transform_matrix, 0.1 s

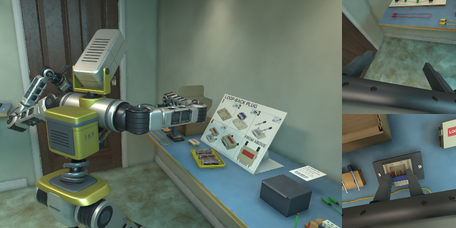R 523 -136 38, 15 -10 -98, -58 -81 0, 31. L 323 414 244, 80 -10 -59, -39 -83 -39, 110. Camera -662 -728 536, 85 44 -28, 47 -88 3
right matrix: 0.801 -0.581 0.145 0.523 -0.572 -0.814 -0.101 -0.136 0.177 -0.002 -0.984 0.038; gripper: 0.031
left matrix: 0.452 -0.394 0.800 0.323 -0.546 -0.832 -0.101 0.414 0.706 -0.391 -0.591 0.244; gripper: 0.110

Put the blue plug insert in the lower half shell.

right matrix: 0.801 -0.581 0.145 0.523 -0.572 -0.814 -0.101 -0.136 0.177 -0.003 -0.984 0.037; gripper: 0.025
